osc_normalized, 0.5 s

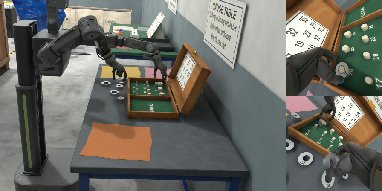R 450 -83 88, 0 0 -100, 98 -17 0, 42, tips 14 13 104, 19 68 106, 5 67 105, -9 36 47, -18 35 43. L 708 33 66, 0 0 -100, -67 75 0, 56, tips 13 -5 105, 20 -74 105, 5 -73 105, -8 -33 56, -18 -33 50. Base. Camera 471 -1783 703, 7 92 -39, 100 -5 7

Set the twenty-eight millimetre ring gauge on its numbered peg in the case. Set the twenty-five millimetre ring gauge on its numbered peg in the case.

[0.070, -0.031, -0.002, 0.002, 0.005, 0.014, 0.33, 0.000, 0.000, 0.000, 0.000, 0.000, 0.000, 0.000, 0.000, 0.000, 0.000, 0.000, 0.000, 0.000, 0.000, 0.000, -0.108, 0.150, 0.055, 0.001, 0.002, 0.046, -0.11, 0.000, -0.063, 0.000, 0.000, 0.035, 0.000, 0.000, 0.037, 0.000, 0.000, 0.000, -0.013, 0.000, 0.000, 0.000, 0.000, 0.000, 0.000]
